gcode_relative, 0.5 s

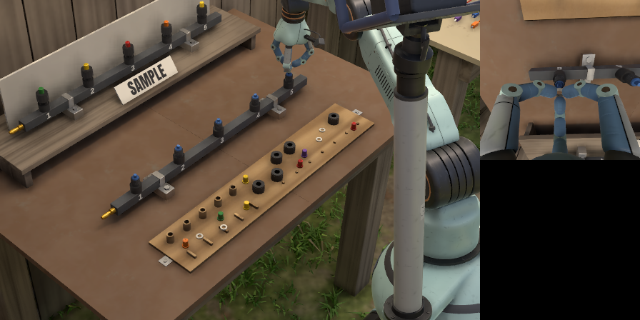R 567 -279 910, 0 1 -100, 53 85 1, 10, tips 0 -14 132, 11 6 132, -11 6 132. Base. Camera -495 1148 2109, 49 -57 -65, -75 -66 2

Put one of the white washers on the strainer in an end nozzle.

G91 G1 X0.7 Y0.1 Z-19.3 A0.0 B0.0 C0.0 S0.0
